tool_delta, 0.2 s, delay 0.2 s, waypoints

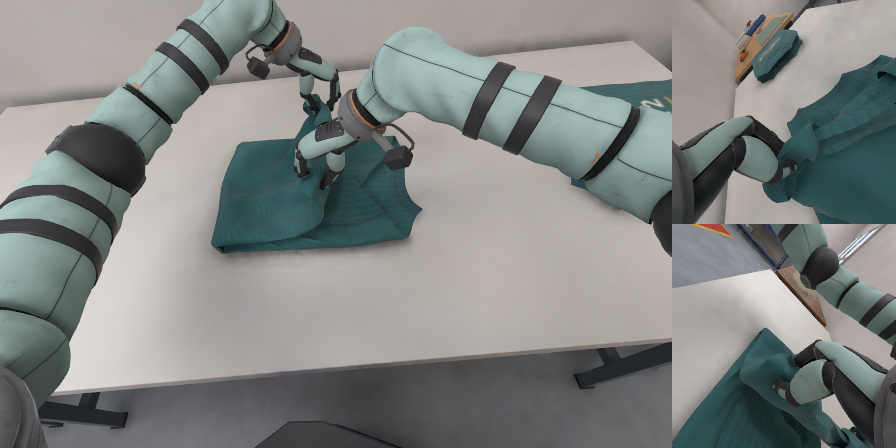R -49 358 329, -8 100 1, -99 -8 12, 0, tips 14 38 102, 14 51 105, 4 48 104. L -54 358 511, -7 100 -1, -97 -8 -23, 2, tips 12 -33 103, 15 -48 105, 4 -47 104. Base. Head 18 42. Camera 1269, -6 81 58, 100 7 0

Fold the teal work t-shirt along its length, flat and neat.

R500502500502500500500t503521489i502481492m501492496 L500502500501500500498t504474487i502518492m500508496 B502494500 E499501
